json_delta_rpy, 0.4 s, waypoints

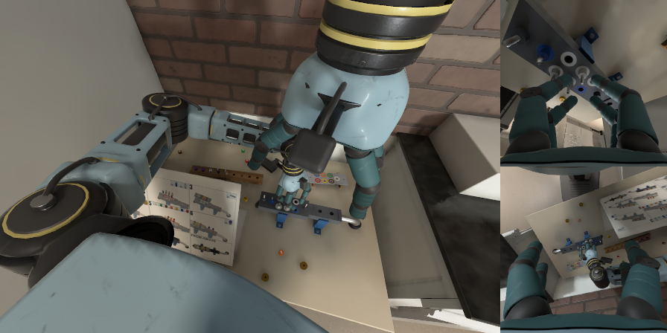R 265 41 1315, 0 0 -100, 0 100 0, 112, tips 19 -66 131, 19 66 131, -19 66 131, -19 -66 131. L 418 49 963, -12 -25 -96, 90 -43 0, 25, tips 18 18 131, 19 -24 132, -19 -17 131, -19 17 131. Base. Camera 118 38 1496, 52 30 -80, 50 -86 0

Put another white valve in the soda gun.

{"right": {"position": {"x": -0.2, "y": -0.4, "z": 0.1}}, "left": {"position": {"x": 5.2, "y": 68.7, "z": 30.1}, "rotation": {"roll": 0.0, "pitch": -0.1, "yaw": 3.0}, "grip": 0.17, "thumb": {"thumb_x": 0.0, "thumb_y": -0.2, "thumb_z": -0.1}, "index": {"index_x": 0.0, "index_y": 6.0, "index_z": 0.0}, "middle": {"middle_x": 0.0, "middle_y": -0.1, "middle_z": -0.1}, "ring": {"ring_x": 0.0, "ring_y": 0.2, "ring_z": 0.0}}}
